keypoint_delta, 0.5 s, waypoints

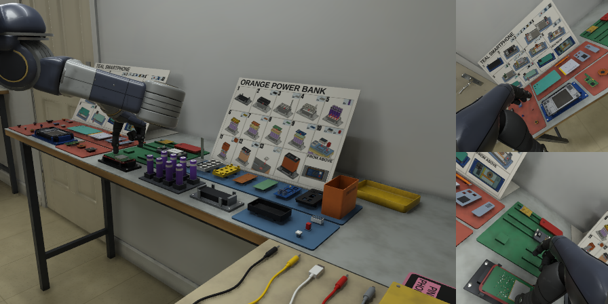R -306 329 1124, -7 100 6, 63 -1 77, 53, tips 15 0 124, 15 93 125, 6 44 74, -10 40 66, -21 39 60. L -774 148 1336, 0 100 0, -64 0 -77, 96, tips 15 12 123, 21 -106 124, 4 -106 125, -13 -107 122, -28 -104 102. Base. Camera 385, 1 29 96, 100 -3 0

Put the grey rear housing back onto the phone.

R600500572526500501502501469t500513500i500487500m500500501r500500501l500501500 L500500500501500500501500500 B500500500
